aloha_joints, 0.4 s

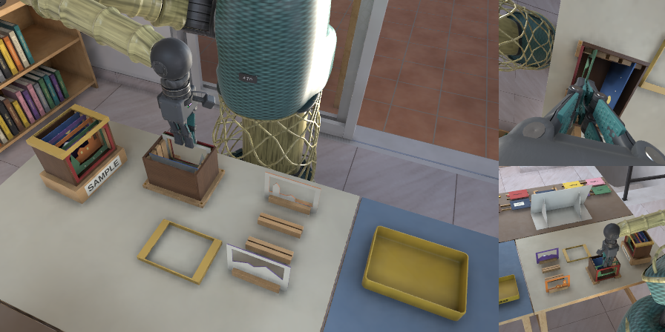R joints 122 37 73 124 114 79 -6, 551 -41 126, -1 0 -100, 100 -6 -1, 1. Torso joints 522. Camera 1184 362 804, -64 -23 -73, -34 94 0
[2.131, 0.640, 1.277, 2.160, 1.989, 1.383, -0.103, 0.01, 0.522]

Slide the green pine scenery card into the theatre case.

[2.120, 0.639, 1.265, 2.167, 1.969, 1.367, -0.097, 0.00, 0.522]
